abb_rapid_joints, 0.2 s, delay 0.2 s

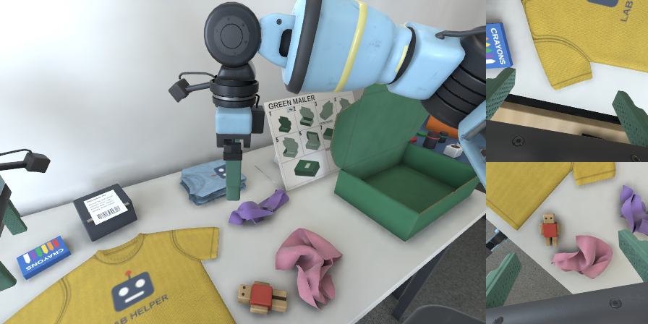R joints 149 42 -101 97 114 -95 -5, 508 -213 1055, -1 4 -100, 86 -50 -3, 110. L joints 130 21 -93 69 99 -93 -43, 618 139 960, 0 -1 -100, -100 0 0, 110. Torso joints 360. Base. Head -32 32. Camera 207 -47 1284, 73 -45 -52, -52 -85 0
T_ROB_R: MoveAbsJ [149.4,41.7,-100.7,96.7,114.0,-95.0,-5.4], vmax, fine, tool0;
T_ROB_R: g_MoveTo 110.0;
T_ROB_L: MoveAbsJ [130.3,21.4,-93.4,68.7,98.8,-93.3,-42.6], vmax, fine, tool0;
T_ROB_L: g_MoveTo 110.0;
Set_torso [360.4];
Set_base [0.0,0.0,0.0];
Set_head [-31.6,31.5];

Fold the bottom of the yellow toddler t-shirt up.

T_ROB_R: MoveAbsJ [151.4,40.5,-102.6,96.4,114.1,-95.3,-5.8], vmax, fine, tool0;
Set_base [0.1,-0.1,0.0];
